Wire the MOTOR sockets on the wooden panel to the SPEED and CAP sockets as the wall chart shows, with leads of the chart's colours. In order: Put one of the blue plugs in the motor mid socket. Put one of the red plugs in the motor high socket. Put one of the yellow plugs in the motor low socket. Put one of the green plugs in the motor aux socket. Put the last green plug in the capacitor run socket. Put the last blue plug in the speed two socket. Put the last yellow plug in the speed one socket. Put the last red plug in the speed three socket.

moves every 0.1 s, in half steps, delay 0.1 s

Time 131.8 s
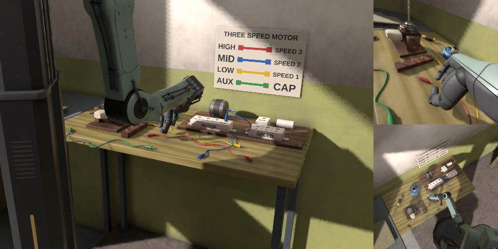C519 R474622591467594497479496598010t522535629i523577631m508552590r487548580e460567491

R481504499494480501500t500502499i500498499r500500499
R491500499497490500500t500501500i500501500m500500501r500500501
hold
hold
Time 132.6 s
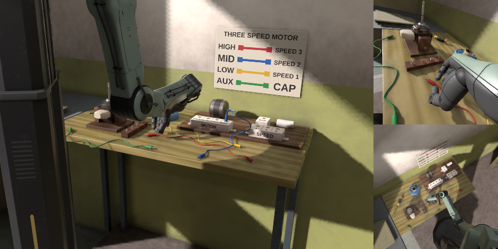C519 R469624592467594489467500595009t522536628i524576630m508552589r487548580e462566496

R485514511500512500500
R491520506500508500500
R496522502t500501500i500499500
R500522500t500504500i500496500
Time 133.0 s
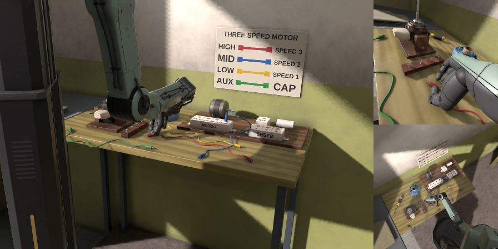C519 R466627594467594491475500597009t522536628i524576630m508552589r487548580e460566494

R500522500
Ri500496500
Rt500502501i501496501
R500504500i501496501
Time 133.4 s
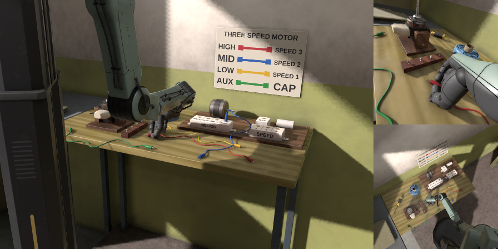C519 R466630594467594491475500597003t522540628i524572630m508552589r487548580e460566495

Rt500502500i501495500
Rt499503500i500495500
Rt500499500i500499499
Rt500501499i500498498m500500499r500500499
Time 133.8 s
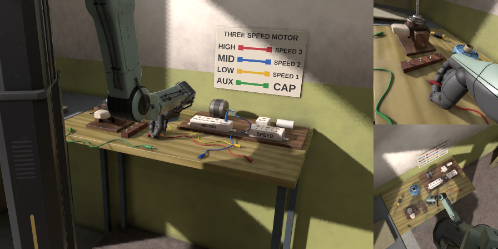C519 R466630595467594491475500597000t523541628i525567631m508552589r487548580e460566495

Rt500504498i500496497m500500496r500500497
R500502497t500506498i501494497r500500496
R498486499501500498500m500500496
R502468501502502494500t501506498i501494498m500500496r500500497
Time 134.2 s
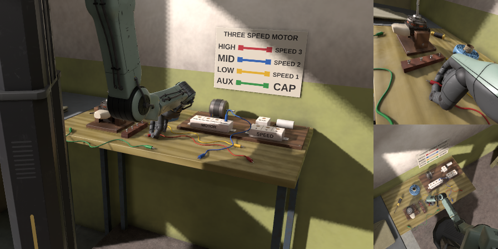C519 R466630594467594491475500597000t522542627i525567630m508552586r487548576e460566495

R517454507506504485500t501504499i501496499m500500496r500500497
R535450513510506475500t501503499m500500496r500500497
R558458521511506471500t501504499m500500496r500501497
R577468530512506469500t501505498i501495497m500500496r500501497
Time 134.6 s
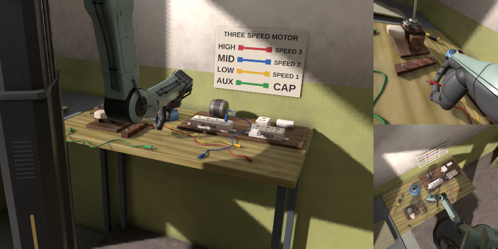C519 R472621597480598498478498598000t522542628i525567630m508552581r487548573e458567492

R580474532513506468500i500496498m500500497r500501497
R572476526513506465500i500495498m500501497r500501497
R568476521511504464500i501495497
R563476518511504464500t501506497i501494496m500501499r500501498
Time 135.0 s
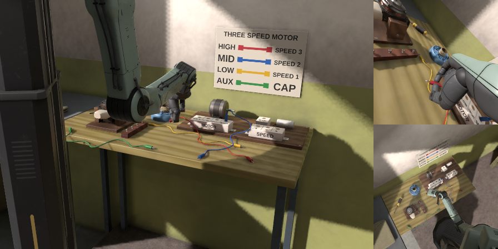C519 R490615603505600507482494598000t522542628i525566631m508553576r487550569e459566493

R562478517513502465500t501505498i501495497r500502499
R559480517513502465500t501506497
R560482515511500464500t501505498
R556484515511500464500t501506498
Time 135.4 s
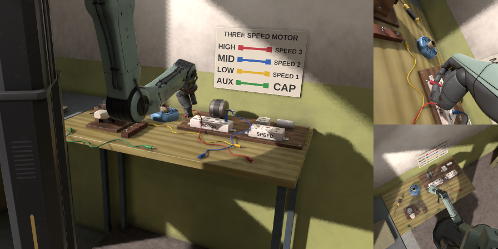C519 R505610607531594515481490598000t522542628i525566630m508554576r487552568e459566493

R554486514511500464500i501494497
R551488511509498462500t501507497
R546490511508498464500i501493497
R542492513510498465500
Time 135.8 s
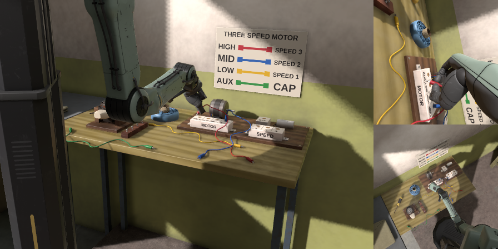C519 R518606611555581522477489597000t522542628i525566630m508554576r487552568e459567493

R541494512511496464500
R541494512509496462500
R540494513508496464500
R537496516508494464500
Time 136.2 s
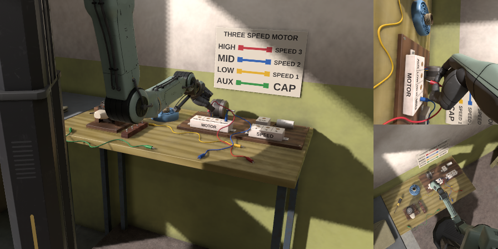C519 R528604614573562528472490595000t522542628i525566630m508554576r487552568e459567492

R530510514507494466500
R519524508507494466500
R509528501505494472500
R500524500504496481500
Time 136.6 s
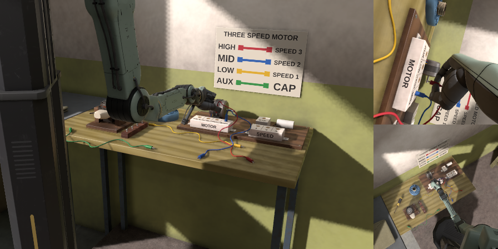C519 R534606616585540534466493594000t522542628i525566630m508554576r487552568e459566493

R497514500t501505498i501496498
R497506500501498498500t500503499i500497499
Rm500500501r500499501
Rm500500502
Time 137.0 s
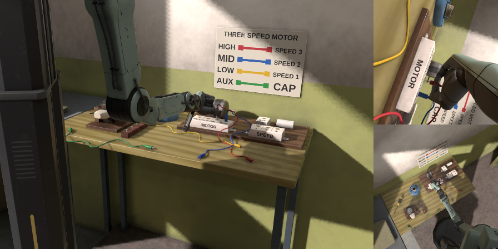C519 R534608617587534536463494593000t522542628i525566631m508554576r487552568e459566493

Rr500499502
R503506500
R504514498503500500500
R504518498
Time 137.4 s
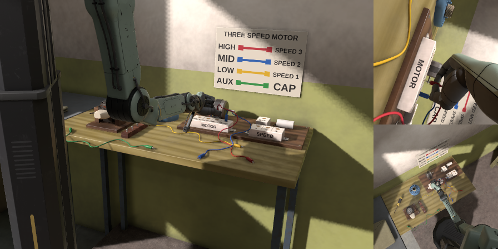C519 R534609616587534537463493593000t522542628i525567631m508554578r487551570e460566493

R501518498t501503499i501498499m500500501
Rt500501500i500499500m500500501
Rt500499500i500500499m500500499
R500508500i500501500m500500499
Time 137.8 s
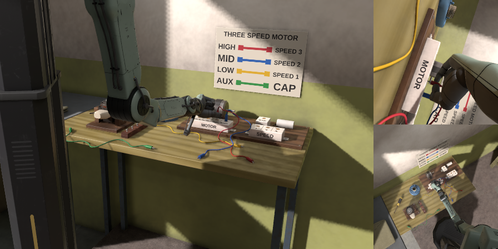C519 R534611616587533537463492593000t521542628i525567632m508554578r487551570e460566494

Rt501499500
Rt501498500i500501500
Rt500496500i499506500m500499505r500499504
Rt500497500m500499508r500499506
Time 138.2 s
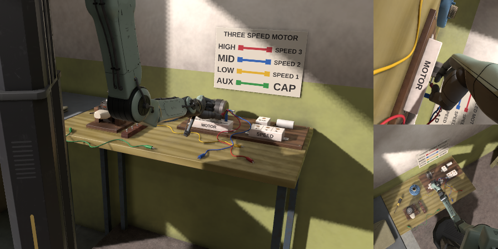C519 R534612616587534537463493593002t522540628i525568631m508554578r487551570e460566494

Rt500499500m500499509r500499506
Rt500501500m500500506r500499505
Ri500500499r500499504
R502498501494502498500m500500502
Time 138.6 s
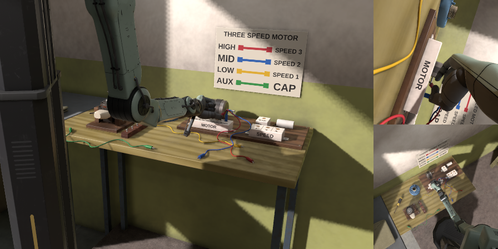C519 R534612616587534537463493593006t522538628i524574631m508552587r487549577e460566494

R502496501488502496500
R502494501490500498500
R502496501494500498500m500500501
R504496501
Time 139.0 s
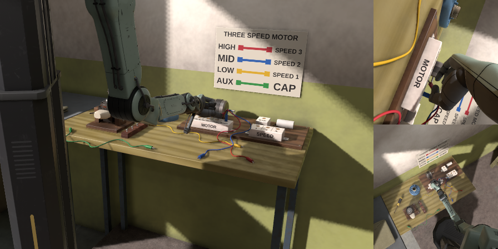C519 R535611616587534534464500593005t522539628i524574630m508552589r487549579e460566495

hold
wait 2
Rt500502500i500498500
Rt500504500i500495500
Rt500504500
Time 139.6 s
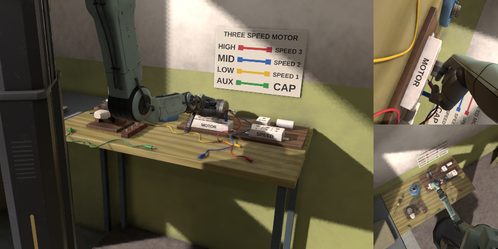C519 R535611617588534534464500593003t522540628i524573630m508552589r487549579e460566495

Rt500504500i500495500
Ri500495500
Rt500503500i500495500
Rt500503500i500495500
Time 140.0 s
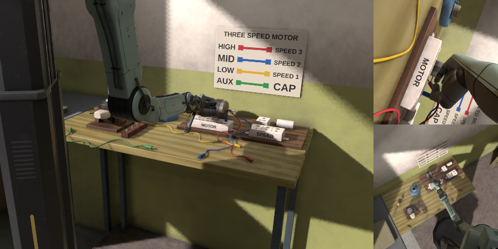C519 R535611616588534534464500593000t522544628i525566631m508552589r487549579e460566495

Rt500504500i500497500
Rt500504500i500498500
Rt500501500
Rt501501499i501497498m500500499
Rt501501499m500500497r500500497
Rm500500496r500500496
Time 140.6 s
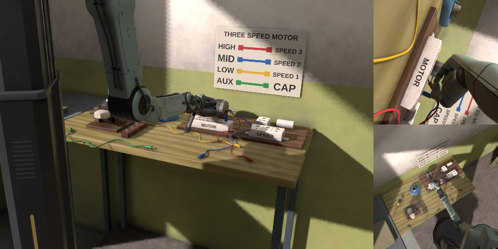C519 R535611616588534534464500593000t522547629i525563631m508552589r487549579e460566495

R500500500500500503500i500498499r500500497
R499498502499504509500t500498500i499503500m499500500r500500501
R500498503494508515500t500493500i499509500m500500503r500500503
R502496501492510521500t500490501i499512500r500500504
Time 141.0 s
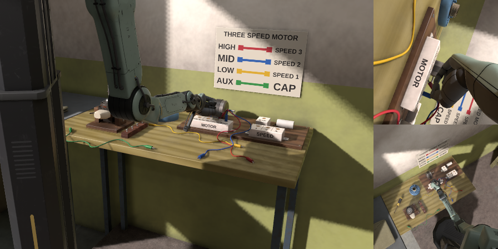C519 R535611617587538532466499594000t522546629i525564630m508552586r487549577e460566495

R502496501493512527500t500492500i499510500m500500503
R503496502492514529500i499505500
R503496502491516530500
R503496502491516530500
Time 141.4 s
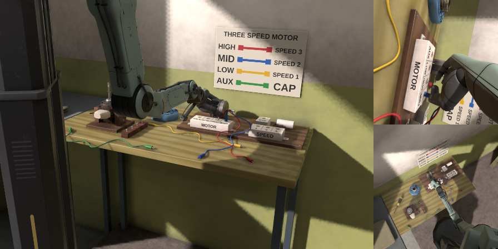C519 R535611617580557521475499597007t522537629i524575630m508552590r487549580e462565498

R503496502491514530500
R503496502491514530500
R505496503491516530500
R506498502491516530500
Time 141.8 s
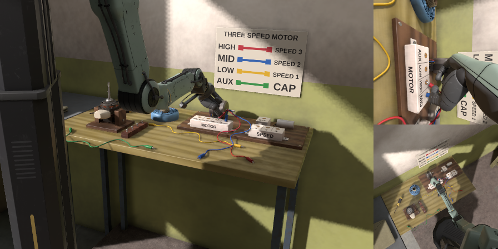C519 R535611616566575508486501599008t522537629i524576630m508552590r487549580e466563505

R504496501492514529500
R503496502494512525500
R504498501494510523500
R506502499496508517500
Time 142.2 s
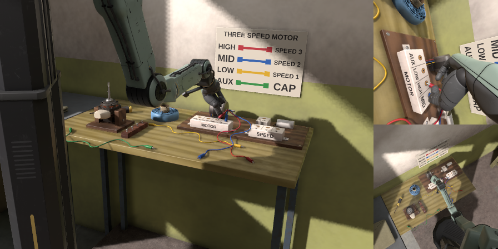C519 R536611616549587498496504600008t522537629i524576630m508552590r487549580e470560512

R507506500499504509500
R510510500498502503500
R513510499
R513512499500500500500
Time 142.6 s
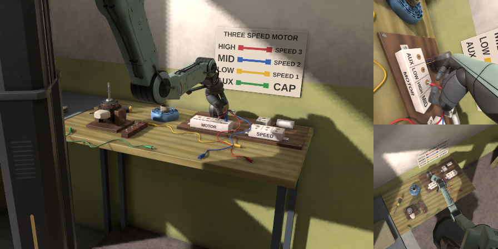C519 R537613616544590495499506600008t522537629i524576630m508552590r487549580e473559515

R513510499
R507506500
hold
hold
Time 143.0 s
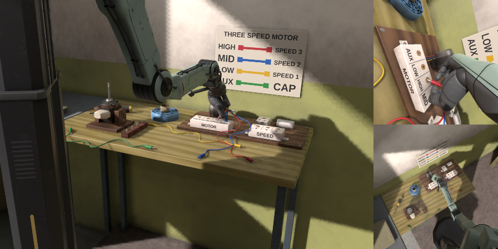C519 R539615616544590495499506600008t522537629i524576630m508552590r487549580e475558515

Rt500503500i500498500
Rt500505500i501495500
Rt500505500
Ri501495500
Rt500502500i500495500
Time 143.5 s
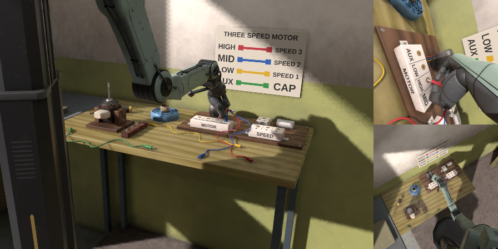C519 R539615616544590495499506600002t522541629i524572631m508552590r487549580e474558515

Rt500498500i499500500
Rt500500499i500499499m500500499r500500499
Rt501503497i501497497m500500496r500500496
Rt501505497i501494497
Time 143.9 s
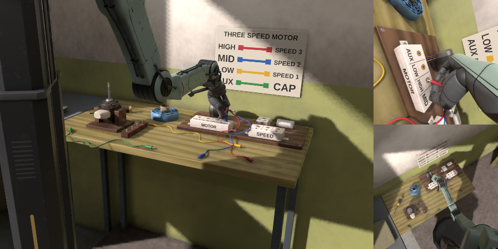C519 R539615616544590495499506600001t522541629i524570631m508552590r487549580e474558515

Rm500500496r500500496
Rt500505498i501495498m500500496r500500497
Rm500500496r500500497
Rm500500496r500500497
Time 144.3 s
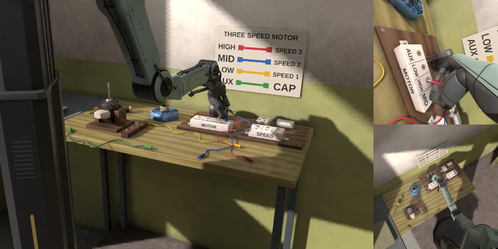C519 R539615616544590495499506600000t523542627i525568629m508552584r487549575e474558515

R500498500t501506498i501494498m500500496r500501497
R503492500501500498500m500500496r500501497
R503488500502498494500m500500496r500501497
R498490499503496485500t501507497i501494497m500501497r500501497
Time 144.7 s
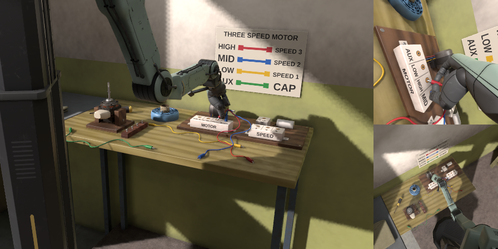C519 R540614616544590495499506600000t523542628i525568630m508552579r487550571e474558515

R493494500504496476500
R488494499507496469500t501507498m500502499r500501498
R487494498508494464500
R487494498506494463500
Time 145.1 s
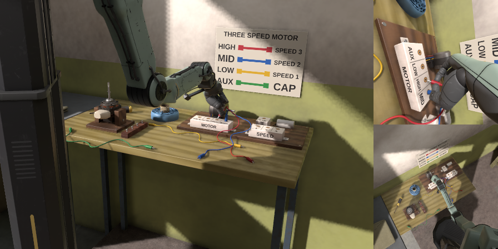C519 R539612616558581500497503600000t523543628i525568630m508554576r487551568e470561511

R490496498506494463500
R490498498509492462500
R490500498508492464500
R490500498507494469500
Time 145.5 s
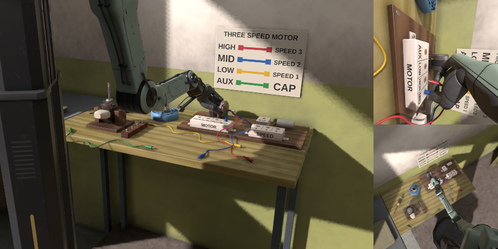C519 R537610616578562507492499600000t523543628i525568630m508554576r487551567e463564504

R491498499507496473500
R492500497506496475500
R496500499503496478500
R496502499502498484500
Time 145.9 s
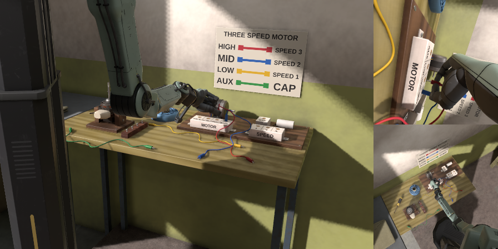C519 R536609616589543513487496599000t523543628i525568630m508554576r487551567e460565500

R498500499501498491500
hold
hold
R500498500
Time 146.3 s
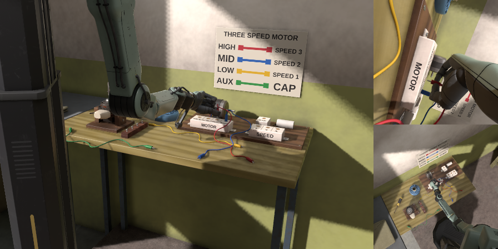C519 R535609616592536515485496599000t523543628i525568630m508554576r487551567e460565499

hold
R500502500502500501500
R501508498502500504500
R501512498
R501512498
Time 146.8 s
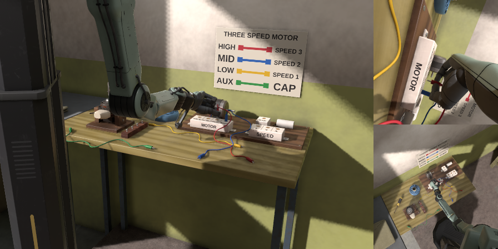C519 R535610616592537515486495599000t523543628i525568630m508554576r487551567e460565499

R500512500
R498514499
R500512497
hold
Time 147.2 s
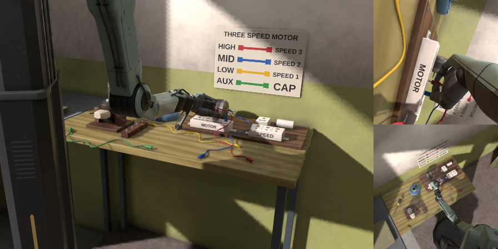C519 R535612616591537515486495599000t522543628i525568630m508554576r487551567e460565500

hold
R501512496
R501518496t503512494i502488494m500499502r500500502
R502520494t504520489i504481489
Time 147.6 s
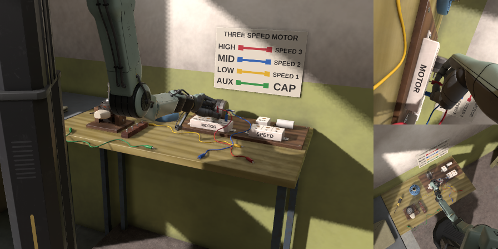C519 R535612616591537516485495599000t521543628i525568630m508554576r487551567e460565500

R502520494t505522487i505479486m500500501r500500501
R503522492i505478486m500500499
R503526492t506521488r500501499
R504530491t506521488m500500499
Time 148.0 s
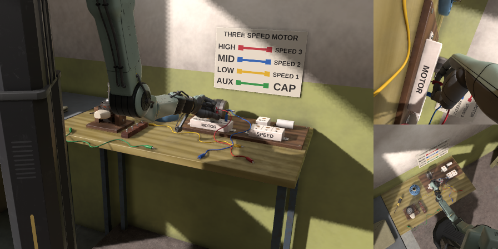C519 R535614616591537516485494599000t520545627i525568630m508554577r487551569e460565500

R502532490t506521488
R502532490
hold
hold
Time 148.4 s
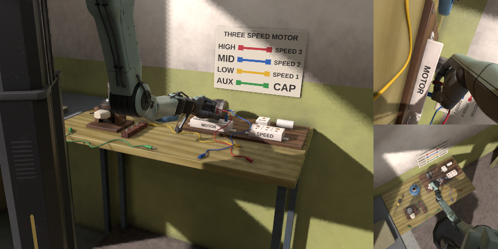C519 R535614616591537516485493599000t518546627i525568630m508554576r487552568e461565501

hold
R504534488
R505538486
R505536486
hold
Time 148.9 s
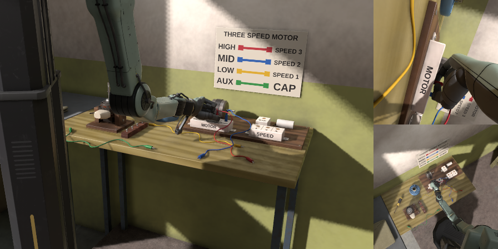C519 R535615616591537516485493599000t518546626i525568629m508554576r487552568e461565501

hold
R504522491t504511495i503488494
R502516494t501500500i500499500
R502508497t500499500i499500500
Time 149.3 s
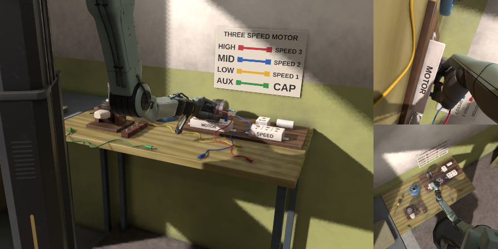C519 R535615616591538516485493599000t518545626i526569630m508554576r487552568e461565501

R501500498
R498484499498500499500t501500500i500500499
R496468499500502500500t501499500
R488458499503504507500t500495499i500504499m500500501r500500501
